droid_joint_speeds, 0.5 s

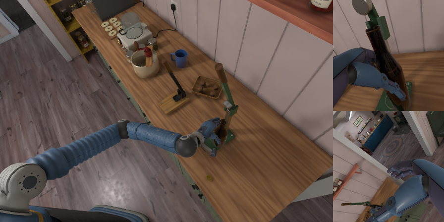R joints 92 31 -23 101 81 -88 114, 629 -106 785, 5 98 -18, 94 -10 -32, 116, tips 15 -27 139, 23 111 142, 6 111 142, -11 111 137. L joints 26 48 -7 110 -2 -95 90, 740 624 150, 53 17 -83, -14 -95 -29, 62, tips 15 -5 144, 23 -82 142, 5 -82 143, -10 -76 138. Torso joints 406. Camera 679 240 1036, -22 47 -85, 97 19 -14

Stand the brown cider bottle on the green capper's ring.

[0.00, 0.00, 0.00, 0.00, 0.00, 0.00, 0.00, 0.00, 0.000, 0.000, 0.000, 0.000, 0.000, 0.000, 0.000, 0.000, 0.000, 0.000, 0.000, 0.000, -0.08, 0.03, 0.07, -0.05, -0.05, 0.00, 0.06, 0.60, 0.000, 0.000, 0.000, 0.000, 0.000, 0.000, 0.001, -0.003, 0.000, 0.000, 0.000, 0.000, 0.000]
